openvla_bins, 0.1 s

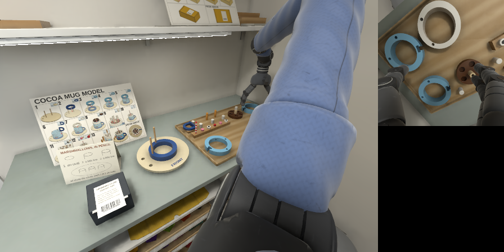R 417 -148 996, 3 87 49, -100 0 7, 147, tips 0 -85 177, 15 84 178, -15 84 178. Base. Head -60 32. Camera 527, 0 -85 -53

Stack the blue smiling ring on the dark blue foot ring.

129 126 133 127 102 114 246 128 128 128 128 128 128 128 128 128 128 128 128 128 128
